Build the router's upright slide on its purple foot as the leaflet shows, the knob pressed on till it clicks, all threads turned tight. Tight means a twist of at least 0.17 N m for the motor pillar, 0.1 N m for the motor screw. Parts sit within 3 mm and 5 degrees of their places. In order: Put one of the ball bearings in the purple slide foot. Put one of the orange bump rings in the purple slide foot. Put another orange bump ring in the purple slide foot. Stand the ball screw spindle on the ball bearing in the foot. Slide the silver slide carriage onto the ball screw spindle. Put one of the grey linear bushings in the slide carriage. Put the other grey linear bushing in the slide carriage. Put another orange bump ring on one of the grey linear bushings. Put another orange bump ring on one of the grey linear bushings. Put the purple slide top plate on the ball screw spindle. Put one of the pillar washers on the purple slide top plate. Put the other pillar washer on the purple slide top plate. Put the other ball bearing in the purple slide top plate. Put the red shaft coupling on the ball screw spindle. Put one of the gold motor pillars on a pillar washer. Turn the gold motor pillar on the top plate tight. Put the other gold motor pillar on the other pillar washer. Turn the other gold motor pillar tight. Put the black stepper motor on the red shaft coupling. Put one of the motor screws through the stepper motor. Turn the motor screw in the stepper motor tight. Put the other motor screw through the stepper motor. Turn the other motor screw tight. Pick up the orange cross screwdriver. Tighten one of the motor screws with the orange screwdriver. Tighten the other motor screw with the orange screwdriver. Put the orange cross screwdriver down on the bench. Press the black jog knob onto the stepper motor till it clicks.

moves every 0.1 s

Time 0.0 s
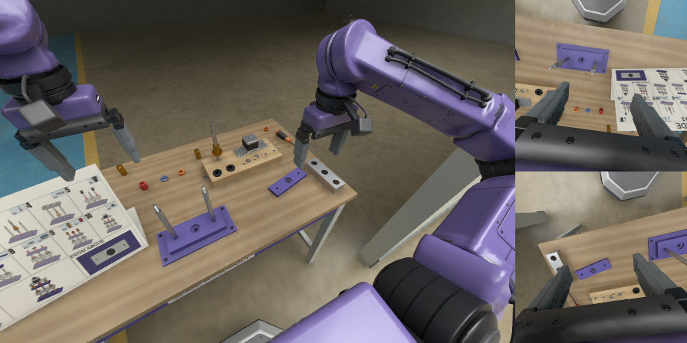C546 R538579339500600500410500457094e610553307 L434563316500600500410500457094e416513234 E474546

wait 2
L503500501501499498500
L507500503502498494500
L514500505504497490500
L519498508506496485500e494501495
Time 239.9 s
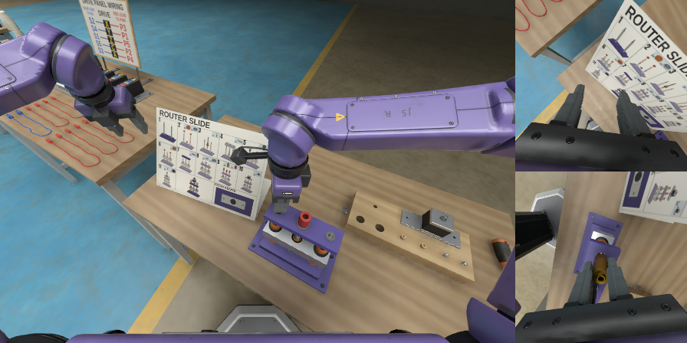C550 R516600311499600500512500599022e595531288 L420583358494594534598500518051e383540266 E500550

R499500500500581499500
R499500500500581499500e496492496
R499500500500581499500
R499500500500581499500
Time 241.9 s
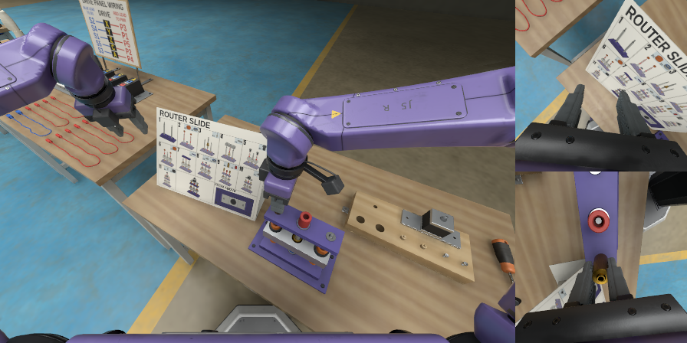C550 R516600311500600500461500408022e591523282 L420583358494594534598500518051e383540266 E500550

hold
R501500500500500500510
R501500500500500500509
hold
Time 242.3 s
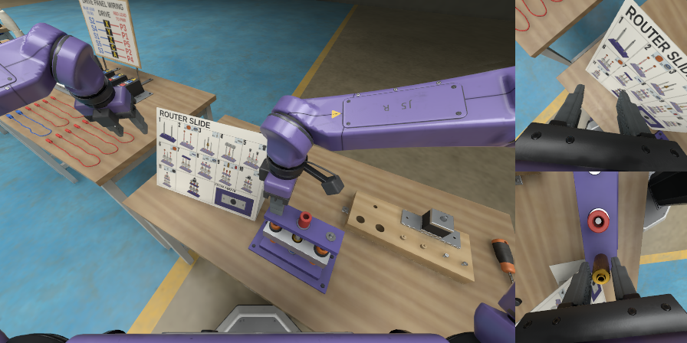C550 R516600311500600500461500408031e591523282 L420583358494594534598500518051e384540266 E500550

R500500500
R500500500500496500500
R500500500500477500500
R500500500500454500500
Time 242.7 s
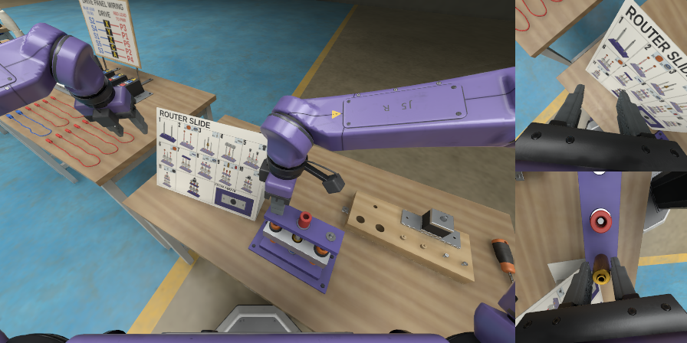C550 R516600311500600500470500405031e591523282 L420583358494594534598500518051e384540266 E500550

R500500500500435500500
R500500499500425500500
R500500500500421500500
R500500499499420500500
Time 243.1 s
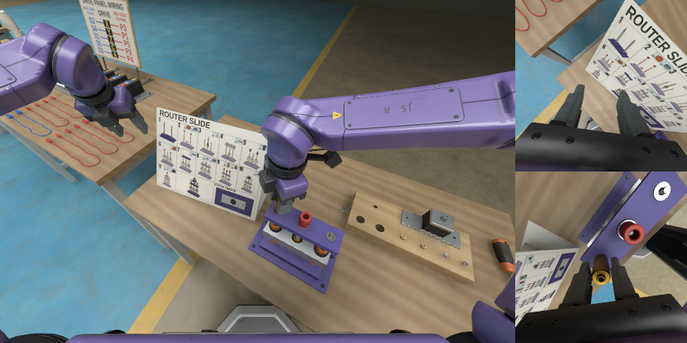C550 R516600311500600500543500410031e592525284 L420583358494594534598500518051e383540266 E500550

R500500500500419500500
R500500500500419500500
R500500500500419500500
R500500500500419500500
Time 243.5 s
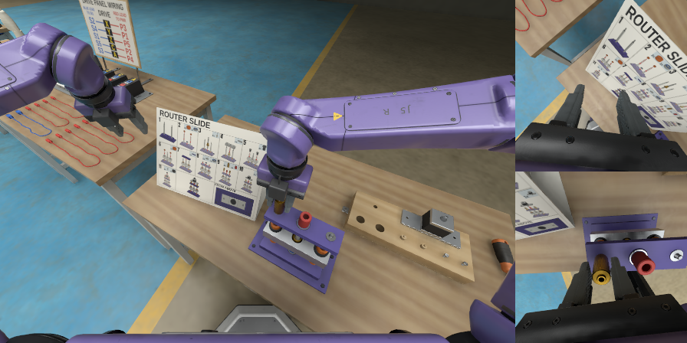C550 R516601311500600500596500471031e594528286 L420583358494594534598500518051e383540266 E500550

R500500500500420500500
R500500500500420500500
R500500500499420500500
R500500500499419500500
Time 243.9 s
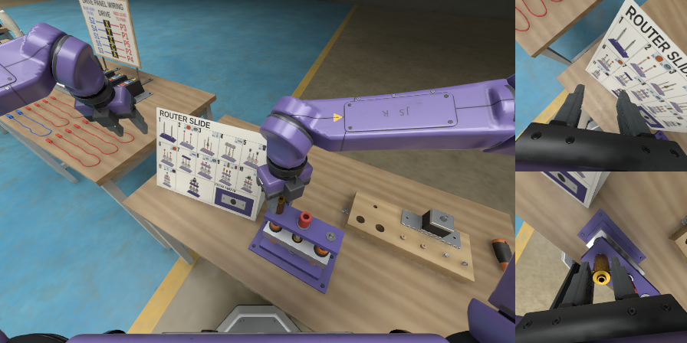C550 R516601311501600500591500542031e594530287 L420583358494594534598500518051e384540266 E500550

R500499500499419500500
R500500500500419501500
R500500500500419501500
R500500500500419501500
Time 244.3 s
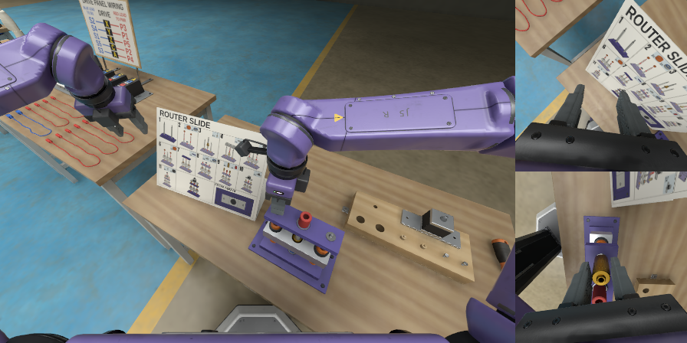C550 R516600311500600500520500598031e595531288 L420583358494594534598500518051e384540266 E500550

R500500500500419500500e500501500
R500500500500419500500
R500500499500419500500
R500500500499419500500
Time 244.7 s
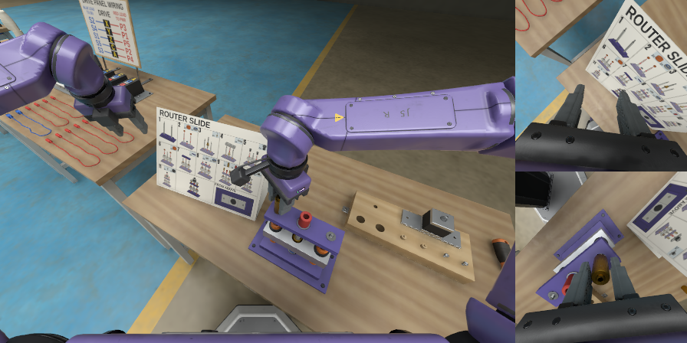C550 R516600311500600500440500580031e595532288 L420583358494594534598500518051e384539266 E500550

R501500500499420500500
R501500500499420500500
R500500500500420500500
R500500500500419500500
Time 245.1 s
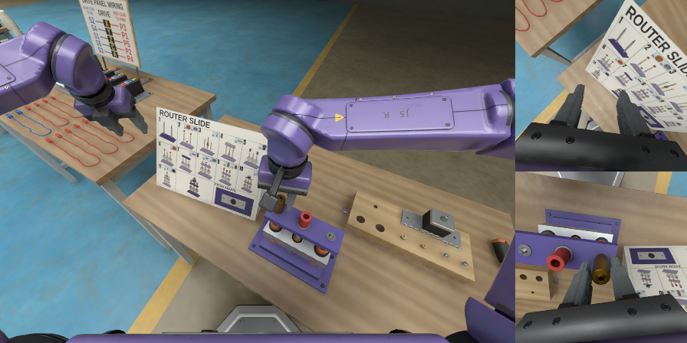C550 R516600311500600500401500510031e596533289 L420583358494594534598500518051e384539266 E500550

R500500500500419500500
R500500500500423500500
R500500500500442500500
hold
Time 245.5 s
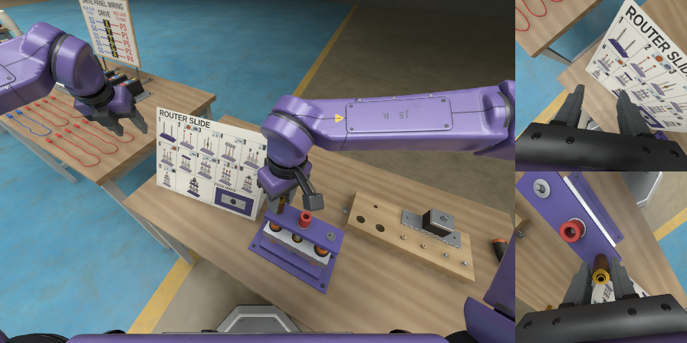C550 R516600311500600500420500440031e596534290 L420583358494594534598500518051e384539266 E500550

hold
R500500499500495500487
hold
hold
hold
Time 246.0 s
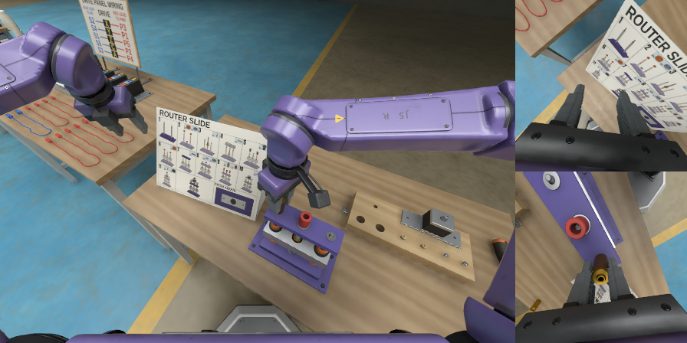C550 R516600311500600500425500434023e596534290 L420583358494594534598500518051e384539266 E500550

R500500500500504500492
R500500500500523500500
R500500500500546500500
R500500500500565500500
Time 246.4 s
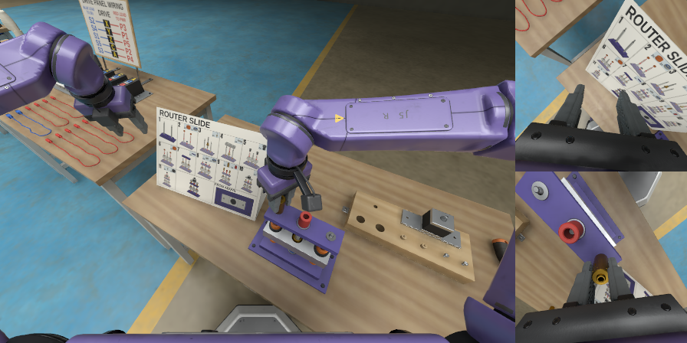C550 R516600311500600500411500455023e596534290 L420583358494594534598500518051e384539266 E500550

R500500500500575500500
R500500499500578500500
R500500499500580500500e499495497
R500500499500580500500
